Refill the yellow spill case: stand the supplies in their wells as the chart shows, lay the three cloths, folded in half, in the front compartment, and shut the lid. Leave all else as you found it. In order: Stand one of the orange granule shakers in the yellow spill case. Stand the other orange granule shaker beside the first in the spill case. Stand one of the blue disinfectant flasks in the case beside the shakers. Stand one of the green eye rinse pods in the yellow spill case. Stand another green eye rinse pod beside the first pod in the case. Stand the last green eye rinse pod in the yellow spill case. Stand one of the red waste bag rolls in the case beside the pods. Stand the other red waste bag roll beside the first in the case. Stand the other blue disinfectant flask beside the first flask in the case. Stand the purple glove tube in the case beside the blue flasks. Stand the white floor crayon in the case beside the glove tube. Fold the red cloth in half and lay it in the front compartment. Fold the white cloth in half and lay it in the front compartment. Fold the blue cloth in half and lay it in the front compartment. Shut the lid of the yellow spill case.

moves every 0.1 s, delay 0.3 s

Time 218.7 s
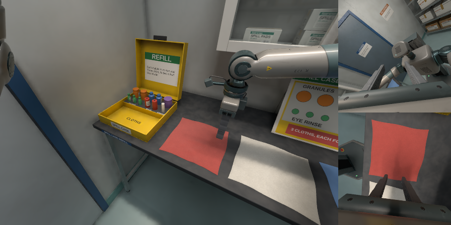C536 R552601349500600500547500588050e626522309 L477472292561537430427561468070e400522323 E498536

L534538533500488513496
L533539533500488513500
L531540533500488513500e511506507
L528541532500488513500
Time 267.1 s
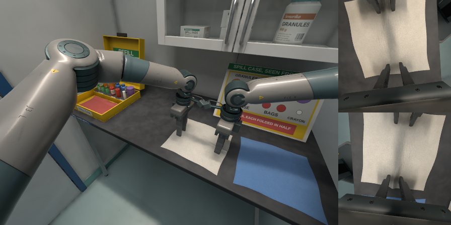C536 R553622345500600500555500584030e627531312 L515622371500600500445500417030e442529334 E498536

R500503499500500500495 L499502500500500500495
hold
R499502499
hold
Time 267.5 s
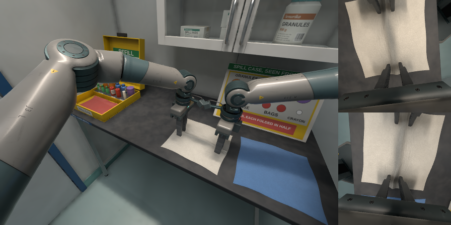C536 R553622345500600500555500584030e627531312 L515622371500600500445500417030e442529334 E498536

R499502499500500500496 L499503500500500500496
hold
L499502499500500500497
R500503499500500500497
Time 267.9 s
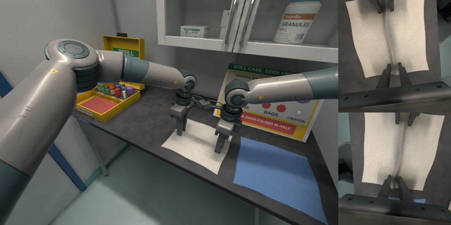C536 R553622346500600500555500584022e627531312 L515622371500600500445500416022e442530334 E498536

R500502499500500500495 L499502499500500500497
hold
hold
hold
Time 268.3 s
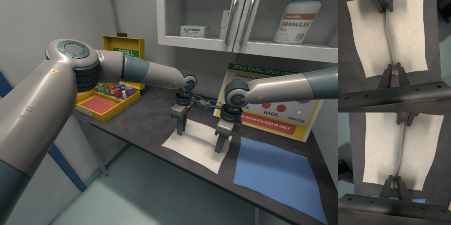C536 R553622346500600500555500584017e627531312 L515622371500600500445500416017e442530334 E498536

R500503499500500499495 L499503499500500500495
hold
R500502499 L499502499
hold
R500502499500500500496 L499502499500500500497
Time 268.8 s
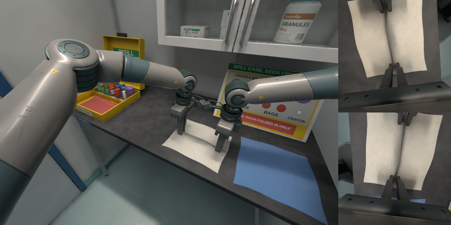C536 R553622346500600500555500584013e627531312 L515622371500600500445500416013e442530334 E498536

L499502499500500500497
L499503499500500500497
hold
R500503499500500500497 L499502499
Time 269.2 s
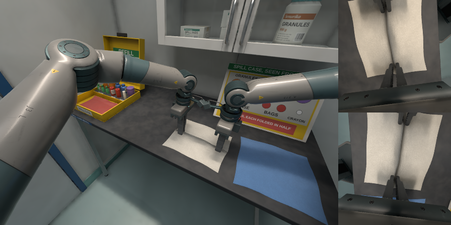C536 R553622345500600500555500584008e627531312 L515622371500600500445500416010e442529334 E498536

hold
R500502500500500500504
hold
R500502499500500500497 L499503499500500499497
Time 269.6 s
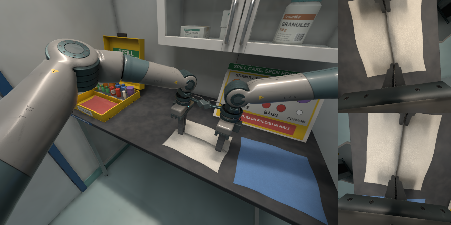C536 R553622345500600500555500584003e627531312 L515622371500600501445500416005e442529334 E498536

hold
hold
L499502499
R500503499
hold
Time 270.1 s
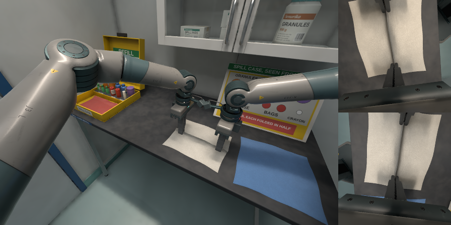C536 R553622345500600500555500584002e628531312 L515622371500600501445501416002e442529334 E498536

hold
R500502499
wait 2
R500500499 L499501499
R500498499 L499498499
R500494499 L499494499
R500489499 L499490499
R499484499 L499484499
R499481499 L499481499
R499478499 L499477499
R499475499 L499474499500500501500
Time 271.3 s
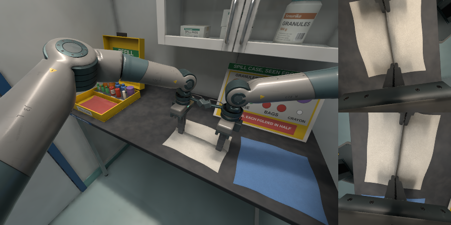C536 R553621345500600500555500584002e628530311 L515621371501600500445501416002e441528333 E498536

R499471499 L499471499
R500468499 L499468499
R499464499e497482494 L499464499499501500500
R498461499 L498461499
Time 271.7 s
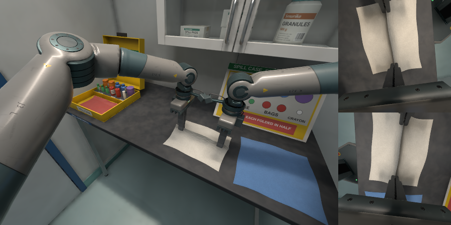C536 R553615345500600500555500584002e628528310 L515615371500600500445501416002e441525332 E498536

R496459498 L496459498499500500500
R495459497 L494459497
R492459497 L491459496500499500500
R489460497500499499500 L488461495
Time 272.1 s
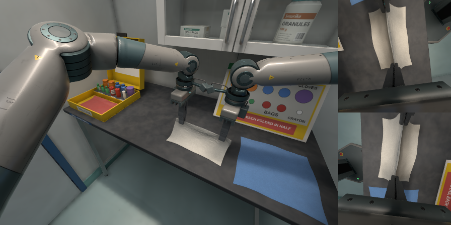C536 R553603345500600500555500584002e628521307 L515603371500600499445500417002e441519330 E498536

R484464497 L483465495500499500500
R479469497e482481505 L478469496500499500500
R474476498499499500500e478482508 L472476497
R469482500 L467482498500499500500
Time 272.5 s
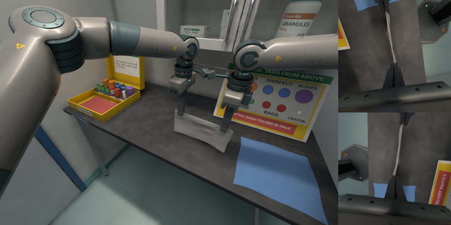C536 R551591345500600500555500584002e625515306 L512591370500600499445500416002e438513327 E498536

R464487500500499500500 L463487499
R460490501500499500500 L460490500500499500500
R458492501 L458492500
R458493501500499500500 L457493500500498500500
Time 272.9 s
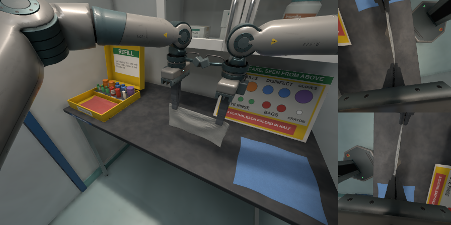C536 R544584345500600500554500584002e620511308 L505584369500600500446500416002e432510325 E498536

R457494501 L457493500
R457494501e462491515 L457493500
R457494501500499500500 L457493500500499501500
R458494501 L457494500
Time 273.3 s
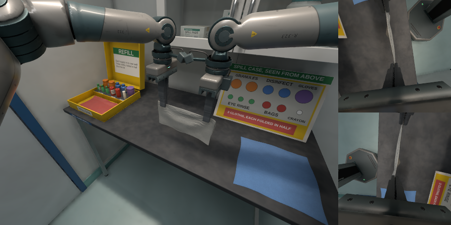C536 R532581345501600499553500585002e610507313 L493581370500600500447500415002e422508323 E498536

R458494502 L457494500
R458495503501499501500 L457495501500499500500
R458496504 L458496503e472502490
R458497506 L458497505
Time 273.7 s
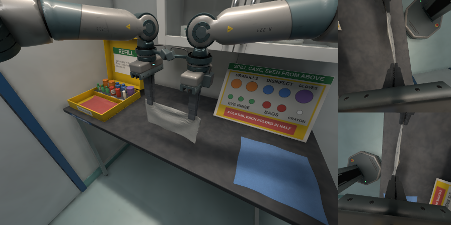C536 R518579346501600499552500585002e595504318 L478579370500600500448500415002e409508319 E498536

R459498507500499500500 L458498506
R459499508500499500500e458500511 L458498507500499501500
R459499508 L458499508
R459499508 L459499508
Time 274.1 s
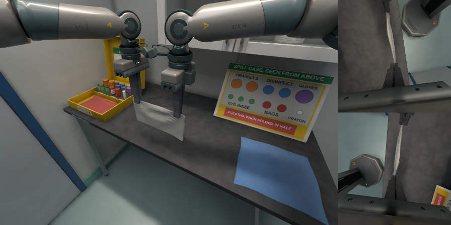C536 R504578348501600500552500586002e583503322 L465578371500600499449500414002e399508315 E498536

R460499508 L459499508
R460500508 L459499508
R460500508 L459499508
R460500508 L460499507
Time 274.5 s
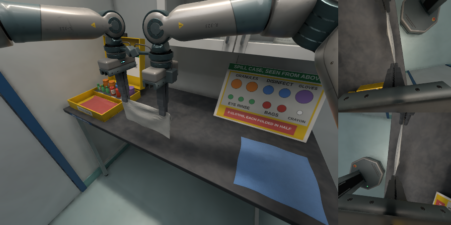C536 R492578351501600499551500586002e570503325 L452578374500600499449499414002e392510313 E498536

R462499507500499501500 L463499507
R465499507 L465499507501499500500
R469499506 L469499506
R473499506 L471499505
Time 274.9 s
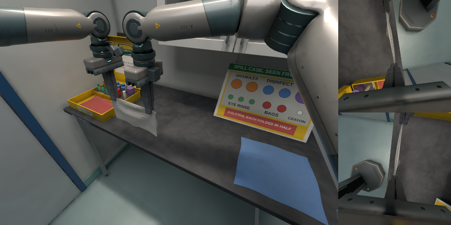C536 R479578354501600499551500586002e557505327 L439578377500600499449499414002e386513310 E498536

R476499505501500500500 L475498504
R479499504 L478499504
R482499503 L482499503
R485499503 L485499503
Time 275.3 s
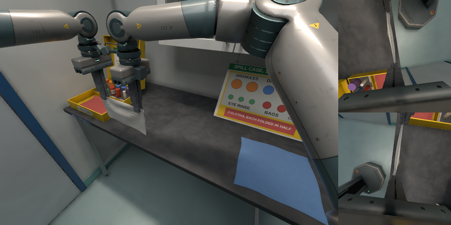C536 R469578356500600499550501587002e548507327 L429578379500600500450500413002e381515308 E498536

R489499502 L489499502
R492499501 L492499501
hold
L498498499
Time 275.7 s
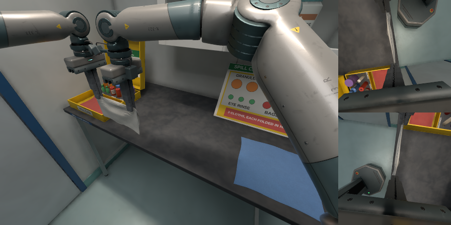C536 R464578357501600500550500586002e543508327 L424578380500600500450500413002e380515307 E498536

hold
hold
hold
hold
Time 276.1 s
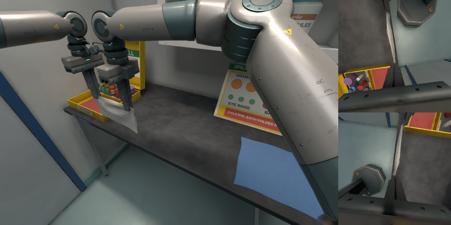C536 R461578358501600500550500586002e541509327 L421578381500600500450500413002e379516307 E498536

L501499499
R502499499 L502499499
R503499499 L503499500
hold
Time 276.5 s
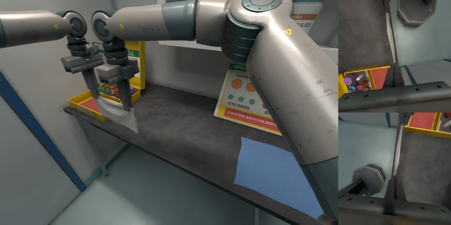C536 R461578358501600500550500586002e541509327 L421578381500600500450500413002e379516307 E498536

R503499499
R502499499500499500500
hold
hold
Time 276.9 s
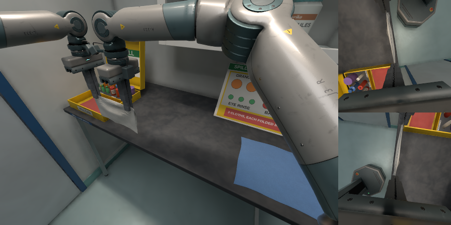C536 R462578358501600500550500586002e541509327 L422578381500600500450500413002e379516307 E498536

hold
hold
hold
hold
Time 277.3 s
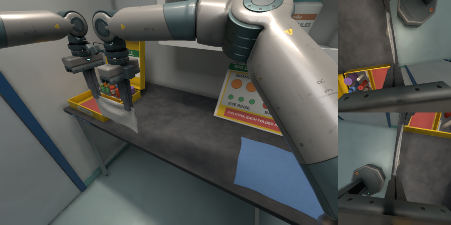C536 R462578358501600500550500587002e541509327 L422578381500600500450500413002e379516307 E498536

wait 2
B501501500
B504506500
B509516500
B516527500
B522537500
B527544500
B530550500
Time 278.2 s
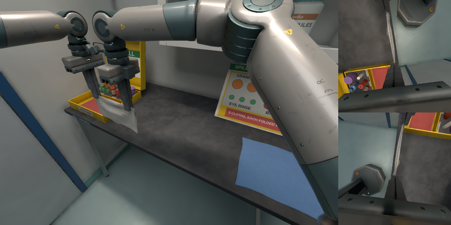C536 R461578358500600500550500587002e538509329 L421578382499600500450500413002e376516309 E498536

B532555500
B533557499
B534556499
B533554500
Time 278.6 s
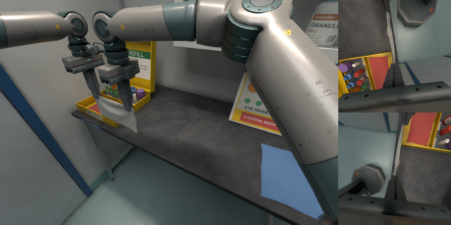C536 R461579358501600500550500587002e541509327 L421579381500600500450500413002e379516307 E498536

B530550501
B526544500
B521535500
B515526500
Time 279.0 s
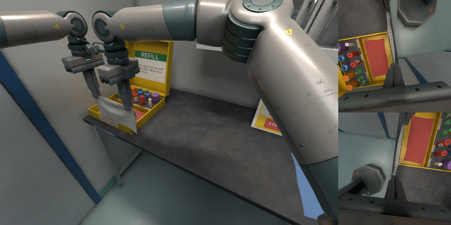C536 R462579358501600500550500587002e539509328 L422579381500600500450500413002e377516308 E498536

B509516500
hold
L502498498
hold
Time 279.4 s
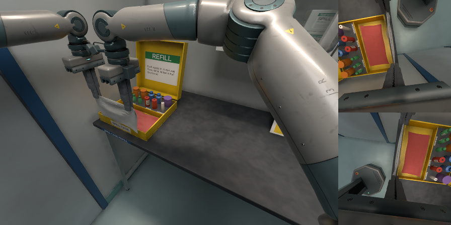C536 R462579358501600500550500587002e542509327 L422578381500600500450500413002e380516307 E498536

hold
hold
hold
hold
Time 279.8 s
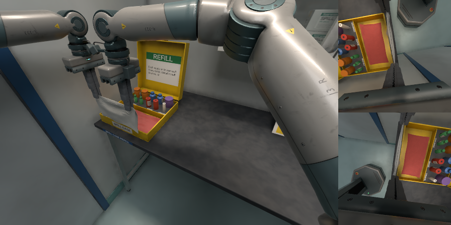C536 R462578358500600500550500587002e541509327 L422578381500600500450500413002e379516307 E498536

hold
hold
R501499499 L501499499
hold
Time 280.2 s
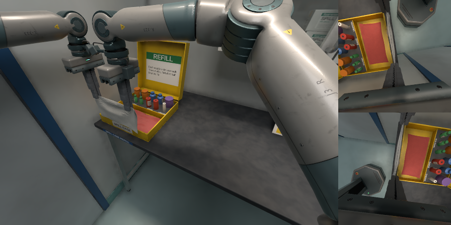C536 R462579358501600500550500587002e541509327 L422578381500600500450500413002e379516307 E498536

hold
hold
hold
hold
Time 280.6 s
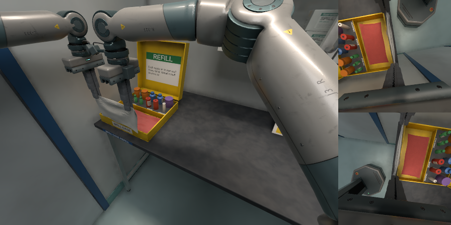C536 R462578358501600500550500587002e541509327 L422578381500600500450500413002e379516307 E498536

hold
R501500498 L500500498
R500501497 L499501497
R499503495 L499502495
R498505494 L498504494
R498508493 L498507493
R498510494500500501500 L498509493500499500500
R499513496 L499512495
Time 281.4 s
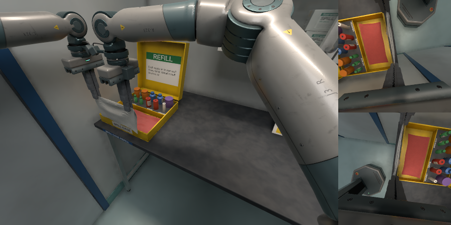C536 R461579357501600500550500587002e541509327 L421579380500600500450500413002e378516307 E498536

R501515499 L500514497
R503514502 L502514501
R505512506 L504513504
R507509509 L506510508
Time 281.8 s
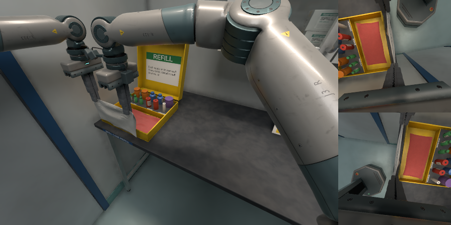C536 R460583356500600500550500587002e541511328 L420582379500600500450500413002e376518306 E498536

R508507511 L508507512
R510505514 L509505514
R510504515 L510504516
R511503516 L510503516
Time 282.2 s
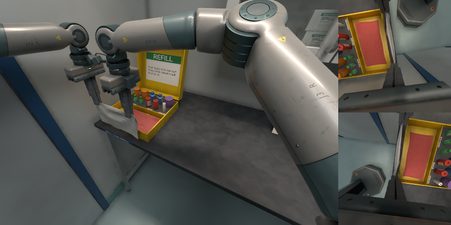C536 R462587358500600500550500587002e542513329 L421587380500600500451500413002e378520308 E498536

R511504516501500500500 L511504516
R511505516 L511505515
R510507515 L510506515
R510508515 L510507515
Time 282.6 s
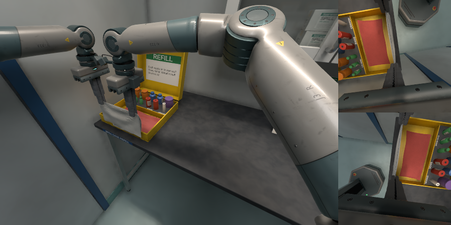C536 R464588362500600500550501587002e543515330 L424588385500600500451500413002e381521311 E498536

R510508514 L510508515501500500500
R510508514 L510508515
R510508514 L510508515
R509510514 L509509514
